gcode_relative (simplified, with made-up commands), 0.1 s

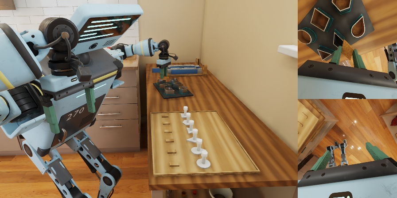R 378 -261 296, 0 0 -100, 0 -100 0, 110. L 186 663 123, -1 0 -100, -12 -99 0, 34. Base. Camera 784 -570 549, -46 79 -40, 87 50 -2

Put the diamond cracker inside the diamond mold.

T2 G91 G1 X-6.2 Y11.0 Z-3.8 A0.0 B0.0 C0.0 S32.9
